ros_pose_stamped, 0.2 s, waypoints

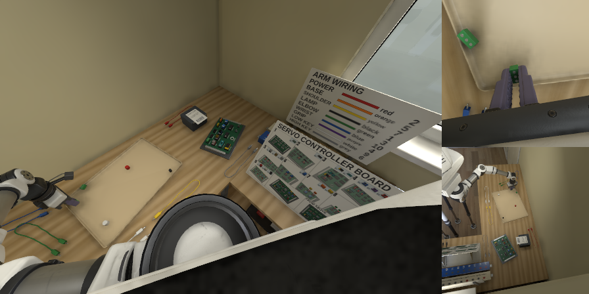R 565 544 40, 0 0 -100, -69 -72 0, 11. Base. Head -15 55. Camera 240 -19 688, 56 -15 -82, -26 -97 0
pose: {position: {x: 0.5651, y: 0.5437, z: 0.0403}, orientation: {x: -0.928, y: 0.373, z: -0.001, w: 0.002}}
gripper: {position: 0.0108}
base: {forward: 0.0000, left: 0.0000, turn_left: 0.000}
head: {pan: -0.262, tilt: 0.959}

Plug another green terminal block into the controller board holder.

pose: {position: {x: 0.5651, y: 0.5437, z: 0.0463}, orientation: {x: -0.928, y: 0.373, z: -0.001, w: 0.002}}
gripper: {position: 0.0000}
